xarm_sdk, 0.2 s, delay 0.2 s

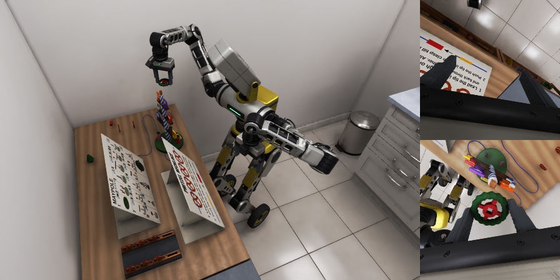R 304 -314 418, 1 0 -100, 55 -84 1, 60. L 299 259 314, 0 0 -100, 0 100 0, 110. Base. Camera 863 680 1147, -45 -53 -72, -75 66 -1
right.set_servo_cartesian([304.1, -314.4, 418.2, 179.6, -0.3, 33.4])
right.set_gripper_position(464)
left.set_servo_cartesian([299.2, 259.5, 314.2, -180.0, 0.0, -179.9])
left.set_gripper_position(850)
base.move(0.0, 0.0, 0.0)

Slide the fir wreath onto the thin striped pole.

right.set_servo_cartesian([334.0, -309.7, 402.0, 179.7, -0.3, 33.8])
right.set_gripper_position(387)
left.set_servo_cartesian([299.3, 259.5, 314.1, -180.0, 0.0, -179.9])
